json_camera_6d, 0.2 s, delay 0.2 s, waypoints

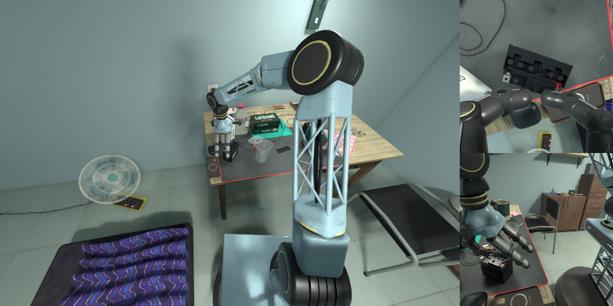R -15 -61 905, 14 70 70, -19 71 -67, 11, tips 0 -18 158, 30 124 157, 0 16 160, -30 123 158. Base. Head 2 48. Camera 1498, 0 -67 -74
{"arm": {"position": [-0.015, -0.061, 0.905], "rotation": [0.971, 0.038, -0.235, -0.191, 0.713, -0.674], "gripper": 0.011, "thumb": [0.000, -0.018, 0.158], "index": [0.030, 0.124, 0.157], "middle": [0.000, 0.016, 0.160], "ring": [-0.030, 0.123, 0.158]}, "base": [0.000, 0.000, 0.000], "head": [0.034, 0.839]}

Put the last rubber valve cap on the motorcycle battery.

{"arm": {"position": [-0.015, -0.058, 0.908], "rotation": [0.972, 0.174, -0.156, -0.234, 0.698, -0.677], "gripper": 0.012, "thumb": [0.000, -0.018, 0.158], "index": [0.030, 0.124, 0.157], "middle": [0.000, 0.015, 0.160], "ring": [-0.030, 0.126, 0.156]}, "base": [0.000, 0.000, 0.000], "head": [0.035, 0.839]}
